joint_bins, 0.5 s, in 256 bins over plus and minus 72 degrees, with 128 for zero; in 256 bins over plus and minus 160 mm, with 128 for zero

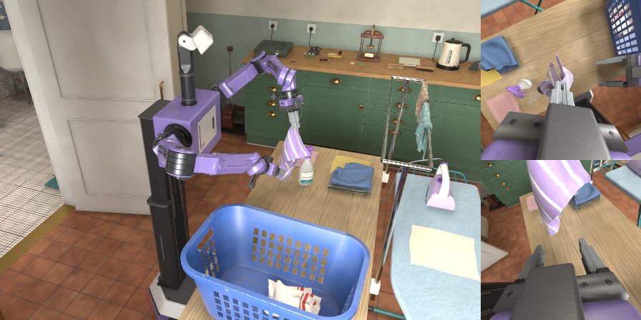R joints 126 53 44 127 -41 -16 -37, 446 -41 1097, 23 78 -58, 96 -28 0, 69. L joints 130 44 74 107 -41 -91 52, 493 110 1242, 27 -20 -94, -59 -81 0, 3. Torso joints 841. Base. Camera 761 -1435 2032, -27 80 -53, 95 31 -1

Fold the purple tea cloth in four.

128 128 128 128 128 128 128 187 128 128 128 128 128 128 128 16 128 128 128 128
